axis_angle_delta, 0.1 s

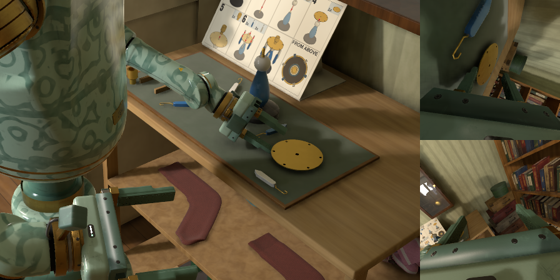R 358 -391 1085, 87 49 -7, 46 -85 -25, 110. L 417 315 777, 90 -10 -42, 42 -5 91, 54. Base. Camera 513 -1007 1656, -15 81 -56, 98 21 4

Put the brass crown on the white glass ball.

right position: 0.1 0.0 0.0
left position: 0.4 0.0 -0.1; rotation: -0.13 -0.99 0.00 6.1; gripper: 5.5
base: 0.0 0.0 0.0
